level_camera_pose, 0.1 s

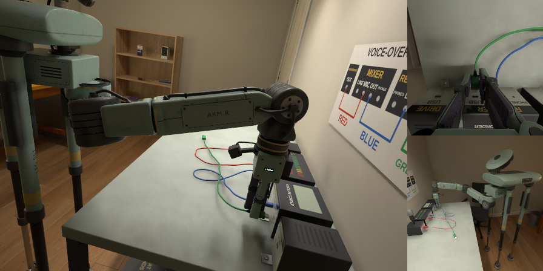R 165 325 438, 0 100 0, 20 0 98, 16. Base. Camera 381, 5 36 93, 99 -14 0
R541581360500600500520500598016 B500500500

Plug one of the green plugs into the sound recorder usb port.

R543581359500600500520500598000
